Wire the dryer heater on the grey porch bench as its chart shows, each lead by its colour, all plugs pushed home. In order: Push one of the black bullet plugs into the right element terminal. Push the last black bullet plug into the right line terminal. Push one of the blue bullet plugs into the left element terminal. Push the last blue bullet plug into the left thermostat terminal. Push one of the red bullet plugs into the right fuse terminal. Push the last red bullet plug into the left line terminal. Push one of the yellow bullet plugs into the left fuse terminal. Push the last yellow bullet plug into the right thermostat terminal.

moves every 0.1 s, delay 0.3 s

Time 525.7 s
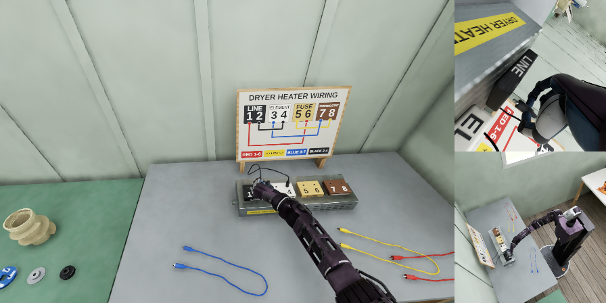C542 R530647373501513599400501501002t516527591i518547592m505537553r491536547l482535543e566616269 E497542

R499503499
R500502498
R500501498
R501501497
R501501497
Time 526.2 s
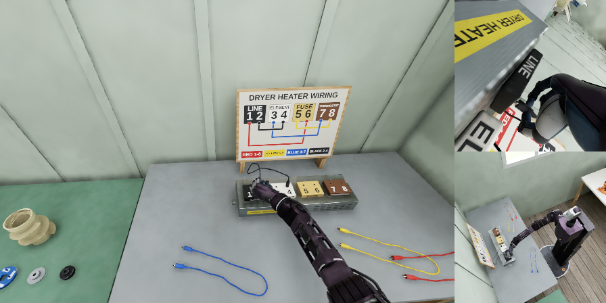C542 R530649375500512599400499500002t516527591i518547592m505537553r491536547l482535543e562617271 E497542

R501501497
R500502496
R499503496
hold
hold
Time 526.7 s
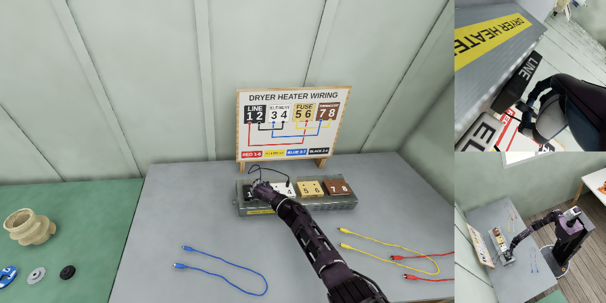C542 R531649374500512599400499501002t516527591i518547592m505537553r491536547l482535543e563617270 E497542

hold
R500503499500500501500t502510495i499490493
R500504499500500503500t503514492i500486490
R501505499500500503500t503516491i500484488
R501505499500500502500
